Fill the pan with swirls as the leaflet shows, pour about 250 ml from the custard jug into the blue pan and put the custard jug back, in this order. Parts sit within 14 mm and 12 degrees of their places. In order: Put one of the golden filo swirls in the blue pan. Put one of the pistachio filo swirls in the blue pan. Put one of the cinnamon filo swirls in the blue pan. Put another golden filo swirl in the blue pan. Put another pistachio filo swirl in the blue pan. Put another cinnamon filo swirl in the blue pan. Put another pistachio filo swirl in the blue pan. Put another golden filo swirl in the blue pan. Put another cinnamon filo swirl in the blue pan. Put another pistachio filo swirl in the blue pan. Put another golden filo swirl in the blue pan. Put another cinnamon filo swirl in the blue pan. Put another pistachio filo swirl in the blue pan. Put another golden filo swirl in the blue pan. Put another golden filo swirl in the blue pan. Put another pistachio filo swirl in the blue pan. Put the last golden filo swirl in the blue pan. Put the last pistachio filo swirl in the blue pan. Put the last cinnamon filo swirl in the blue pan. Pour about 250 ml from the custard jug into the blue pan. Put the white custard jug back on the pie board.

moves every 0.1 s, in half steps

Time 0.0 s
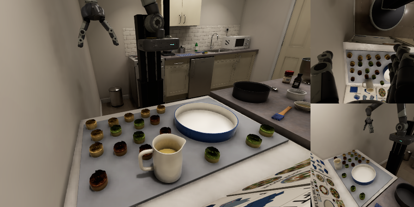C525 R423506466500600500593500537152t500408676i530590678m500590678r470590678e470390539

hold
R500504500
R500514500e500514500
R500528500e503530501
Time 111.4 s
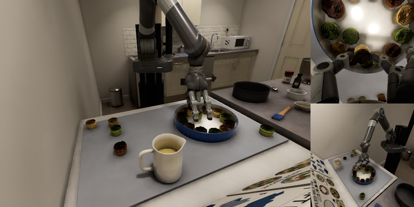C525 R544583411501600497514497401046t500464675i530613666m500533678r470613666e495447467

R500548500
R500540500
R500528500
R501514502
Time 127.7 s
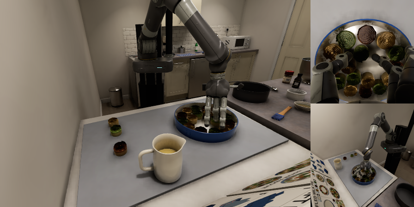C525 R571587405509599491456496410053t500460676i530613666m500536678r470613665e510454463

R436446502501514502500i500507494r500508495
R411468504503520501500i500509493m500502500r500509494
R396490506503524501500i500508494r500507495
R392500505503526503500i500505496e454474515
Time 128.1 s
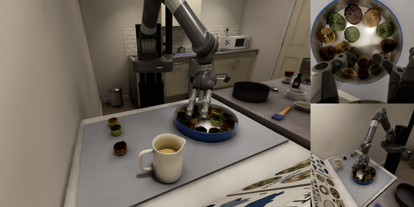C525 R553580406507599491443496418057t500459676i530622659m500539678r470623659e502445469

R392500505503526503500i500502498r500502498e454478515
R392500505503524503500i500501499e459480517
R392500505502524504500i500504496e462482518
R392500505502526504500
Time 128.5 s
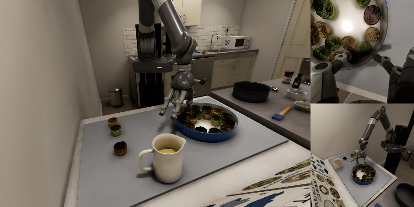C525 R529580407503600491428496430057t500459676i530622660m500539678r470624657e492441473

R392500505503526503500
R392500505503524503500i500503497
R392500505503524503500
R392498505503526503500i500503497
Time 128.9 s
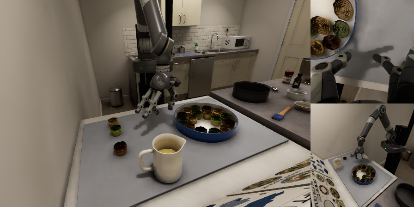C525 R504580408500600493416496445057t500459676i530621660m500539678r470625657e484438476

R392500505503526501500
R391500504503524501500
R391500504503524503500i500503497
R392498505503526503500e458502504
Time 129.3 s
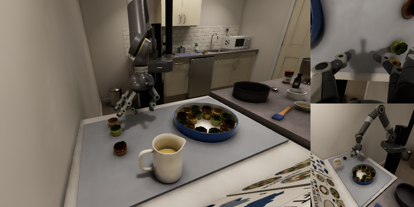C525 R480580409498600495407497463057t500459676i530620661m500539678r470625657e476437478

R392498505503526501500
R390500506503524501500i500503497
R392504505503524501500
R400516504503524501500i500503497
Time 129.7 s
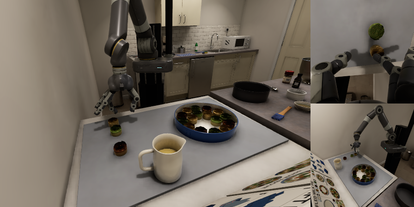C525 R456580410497600498402497482057t500459676i530619662m500539678r470625657e466438478

R413530503503520501500i500503497
R444542501503512501500i500506494
R481546501501506502500
R498530501
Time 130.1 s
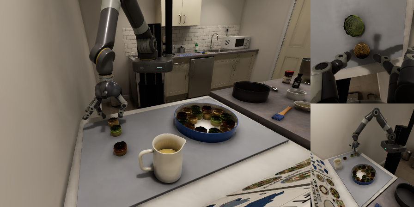C525 R443587411497600500400497492057t500459676i530618663m500539678r470625657e460444473

hold
hold
hold
R502500499
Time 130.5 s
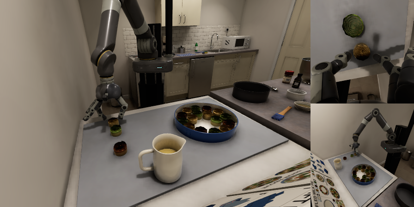C525 R443590411496600500400496492057t500459676i530619662m500539678r470625657e460445472

hold
R502500499
hold
hold
hold
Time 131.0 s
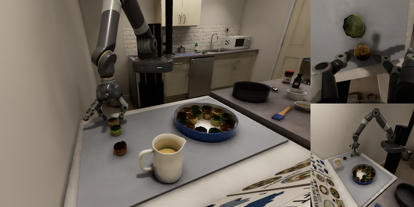C525 R443590410496600500400496492057t500459676i530619662m500539678r470625657e461445472

R500516500t500505500m500495500
R500528500
R499520498t500505500
Rt500505500m500495500
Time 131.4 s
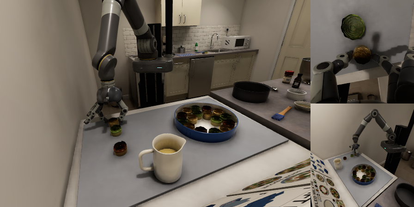C525 R443594410496600500400496492050t500462676i530619662m500536678r470625657e460447470

R499496503t500502500i500505495m500497500r500499501
R499492503t500502499i500503498m500496499r500495505
R500476500i500501499r500493506
R504458498t500503499m500495499
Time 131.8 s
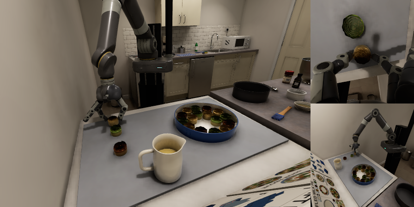C525 R443590410496600500400496492048t500463676i530619662m500535678r470619662e460445472

R516434498i500499501
R533422495i500496503r500496503
R562440492e528470527
R588468488i500498501r500496503e534484510
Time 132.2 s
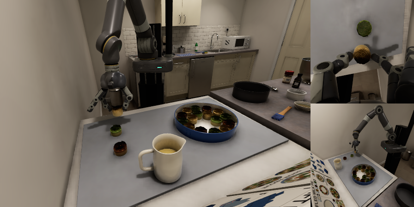C525 R453576409496600499400496492047t500463676i530616664m500534678r470615665e466438479

R600488485i500498501
R603498484i500497502
R602500486
R601500487
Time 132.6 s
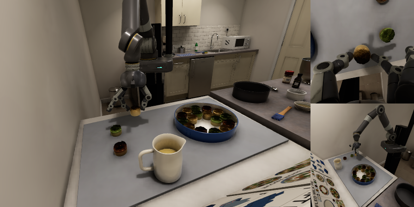C525 R476575406496600500400496492047t500464676i530613666m500534678r470614666e476437477

R600500485
R600500485
R600500485499498498500
R602500486
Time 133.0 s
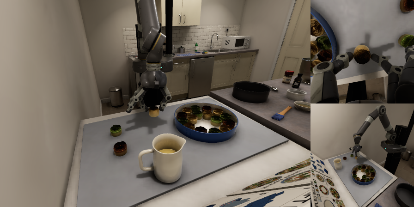C525 R499576403496600500400496492046t500464676i530613666m500534678r470614666e486439475

R602500486e537514485
R601500487
R600500485
R600500485
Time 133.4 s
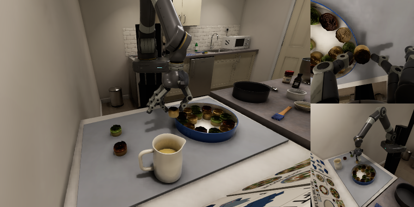C525 R522575400496600500400496492046t500464676i530613666m500533678r470614666e495442471

R601500487
R602500484
R601500487
R601500487
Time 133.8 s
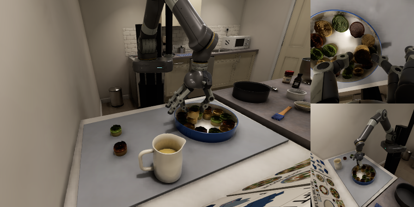C525 R544576397496600500400496492046t500464676i530613666m500533678r470614666e507448468

R600500485e544536482
R593506485
R569516489
R543520495
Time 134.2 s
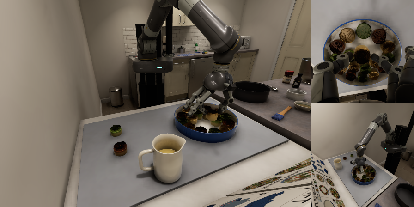C525 R562578394496600500400496492046t500464676i530613666m500533678r470614666e517456464

R519514499
hold
hold
hold
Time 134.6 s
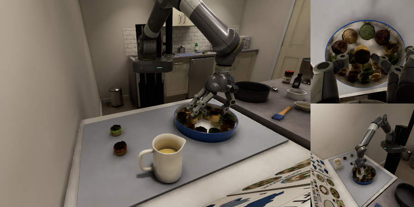C525 R564579394497600499400496492046t500464676i530613666m500533678r470614666e518458464

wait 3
R498498501
hold
R498500501
hold
hold
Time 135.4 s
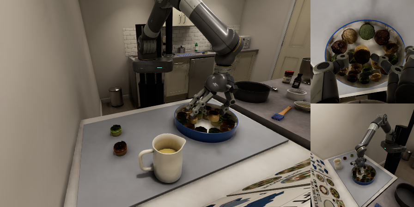C525 R563579394497600499400497492046t500464676i530613666m500533678r470614666e518457464

R498518501
R498538501
R500548500
R500548500
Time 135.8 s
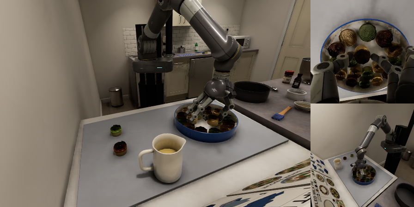C525 R563586394497600500400497492046t500464676i530613666m500533678r470614666e519461462

R500540500
R500528500500502500500
R498514501
hold
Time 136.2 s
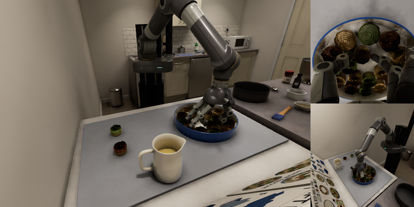C525 R563593395496600500400496492046t500464676i530613666m500533678r470614666e520464460

hold
hold
R500500500t500502500m500498500
R500502500t500501500m500499500
R500500500t500499500m500501500
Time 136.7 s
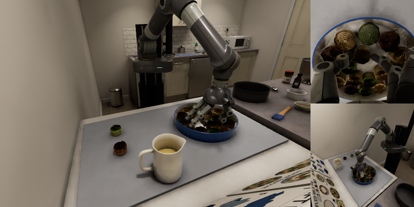C525 R563593395496600500400496492046t500464676i530613666m500534678r470614666e520464460

R500492500t500497500m500502500
R500474500t500496500m500504500
R494456500500498500500t500496500m500504500
R470446500500494500500i500505496r500505496
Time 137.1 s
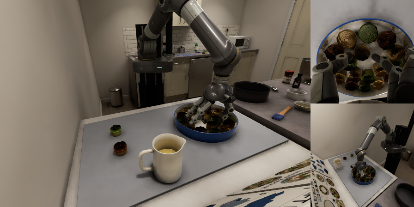C525 R563587395496600499400496492053t500461676i530613666m500537678r470614666e519461462

R439446499500488500500t500498500i500508494m500502500r500508494
R413466499500484500500i500509493r500509493e441460509
R399490500502482499500t500499500i500507494m500501500r500506495e436470502
R393500498503480501500r500503497e438476502
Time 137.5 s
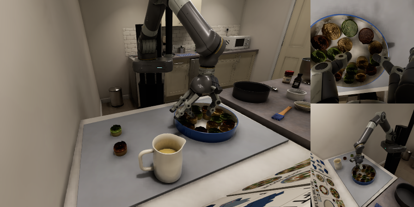C525 R545580394497600499402497480056t500459676i530622659m500539678r470623659e508452464

R393500498501480502500i500503498
R396500499500482500500r500503497
R394500500502482499500
R393498498501480502500
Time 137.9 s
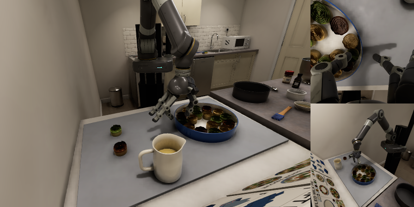C525 R525580394497600499405497468056t500459676i530625657m500539678r470621660e494448465

R393500498501480502500
R396500499500482500500r500504496
R394500500500482500500
R394500500501480502500e438498508
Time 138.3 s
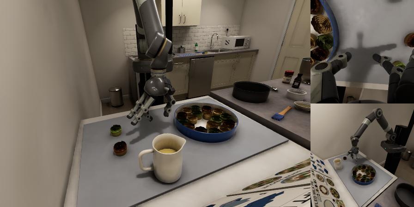C525 R498580393497600498413497452057t500459676i530625657m500539678r470622660e482446467

R393500498500480500500r500503497e438500506
R393500498500482500500e443500508
R394498500500482500500r500503497
R394500500500480500500
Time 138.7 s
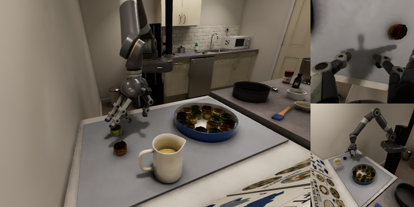C525 R474580393497600498421497439057t500459676i530624657m500539678r470621660e469446469

R396502499501482502500
R404516498501484502500r500503497
R417532497500484500500
R448544500500490500500
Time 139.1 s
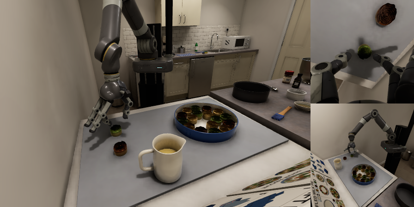C525 R455582393497600498429497429057t500459676i530624657m500539678r470620661e457449469

R481546501r500503497
R500528500
Rr500503497
Rr500503497
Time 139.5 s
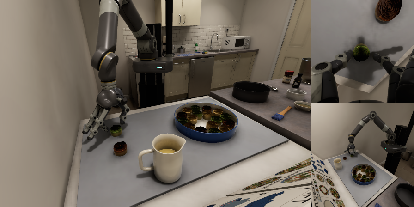C525 R450590392498600498431497427057t500459676i530624657m500539678r470618662e456453466

Rr500506494
R501504502t500504500m500496500
R501516502t500505500m500495500
R500526504
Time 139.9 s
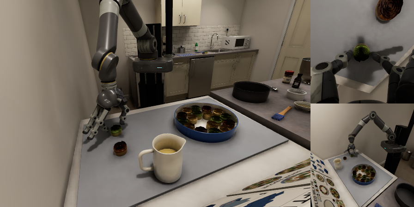C525 R450591393497600498431497427052t500461676i530624657m500536678r470619662e456454465

R499520503t500505500m500495500
Rt500500501m500499500
R500498500t500502499i500499501m500496499r500504496
R500494500t500502499i500497503r500502498
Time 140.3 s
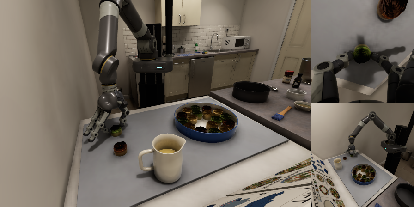C525 R450594393497600497431496427049t500463676i530624657m500535678r470619662e455455465

R500476500t500503499i500495504m500495499r500501499
R504456500r500501499e500478522
R518432501i500497503
R533422502i500495504
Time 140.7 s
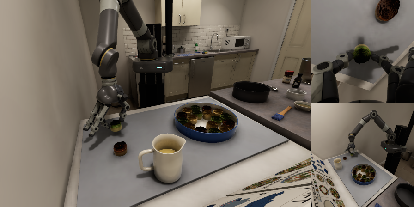C525 R452584393497600497431496428048t500463676i530619662m500534678r470615665e456450469

R563440500
R590468502
R602488501
R602496501
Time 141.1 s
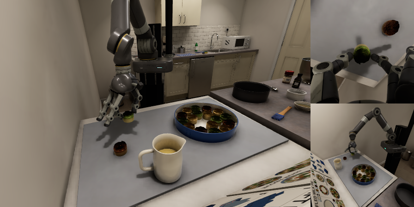C525 R470575394497600497431496427047t500463676i530615665m500534678r470615665e466444472

R602500501
R602500501e539500490
R603500503e537500491
R603500503
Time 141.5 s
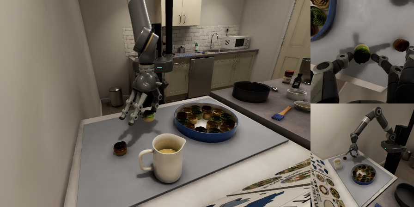C525 R492575394497600497431496428047t500463676i530615665m500533678r470615665e476443470

R603500503
R603500503
R600500502
R602500501
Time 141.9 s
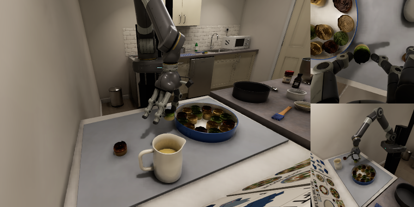C525 R515575395497600498431496428047t500464676i530615665m500533678r470615665e487445468

R602500501
R603500503
R601502504e544520486
R596504502
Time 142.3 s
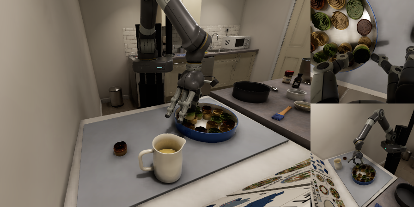C525 R536576396497600498431496427046t500464676i530615665m500533678r470615665e498448465

R570514502
R544522501
R519516499
hold
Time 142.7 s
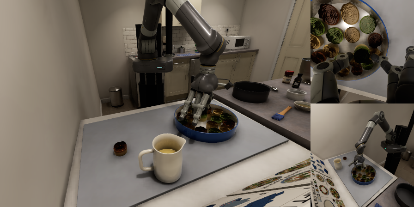C525 R550579396497600498431496427046t500464676i530615665m500533678r470615665e504453463

R498498501
hold
R500502500
R500518500
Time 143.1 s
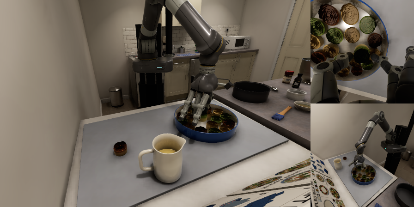C525 R550579396497600498431496427046t500464676i530615665m500533678r470615665e504453463

R501532502
R501542502
R500542500
R500536500
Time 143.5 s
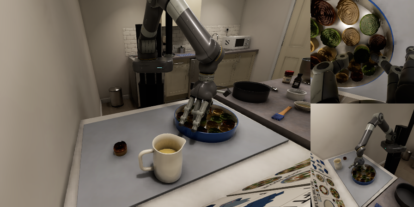C525 R550588396497600498431497427046t500464676i530615665m500533678r470615665e506457460

R500524500
R498514501
R498504501
hold
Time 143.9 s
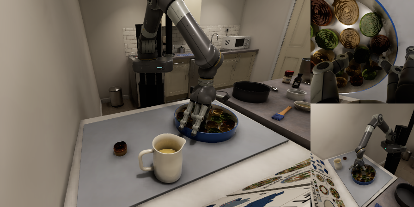C525 R550591396497600498431496427046t500464676i530615665m500533678r470615665e506459458

hold
R500500500m500498500r500503498
Rt500501500m500499500r500501499
Rt500499500m500501500r500501500
R500492500t500498500m500502500
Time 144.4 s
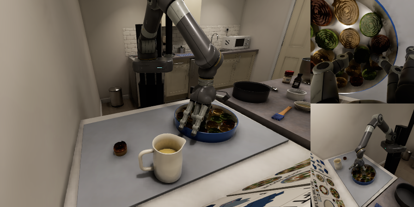C525 R550592396497600498431496427047t500463676i530615665m500533678r470616665e506459458

R498474501t500496500m500503500r500499501
R493456499t500496500m500504500
R464450487500504500500i500505496m500504500r500504496
R433456473500510500500i500507494r500507494
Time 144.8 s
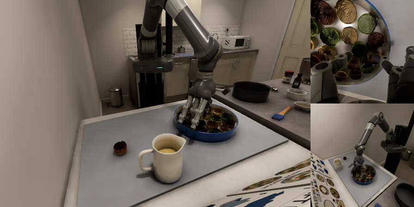C525 R547583395497600497430496428054t500460676i530616665m500537678r470615665e503454461

R408476466502514499500i500508494r500505496e448488500
R401492465502514499500i500505495m500501500r500509492e447498492
R399500464500514500500i500503497r500505496e451504492
R398500462500514500500i500502498r500505496
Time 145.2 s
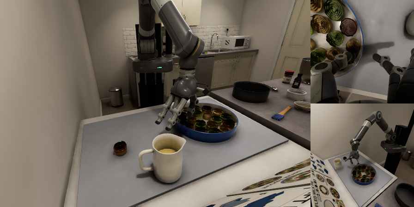C525 R528580388498600498424497435056t500459676i530623659m500539678r470620661e492453461

R398500462500514500500r500505496
R398500462500514500500
R398500462500514500500
R398500462500514500500
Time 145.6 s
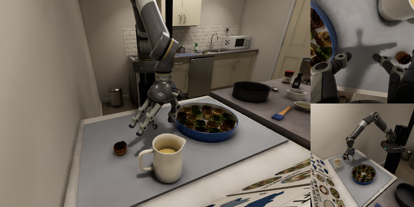C525 R503580378498600498417497445056t500459676i530624657m500539678r470624657e483455458

R398500462500514500500
R398500462499514503500
R398500462499514503500
R401502463500514500500e455532484
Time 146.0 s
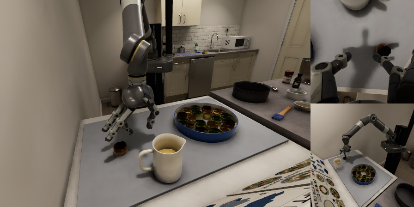C525 R480580370497600499411496454056t500459676i530624657m500539678r470625657e474460455

R406516465500512500500e454540482
R416532470498510501500
R451544481498506501500
R482544492
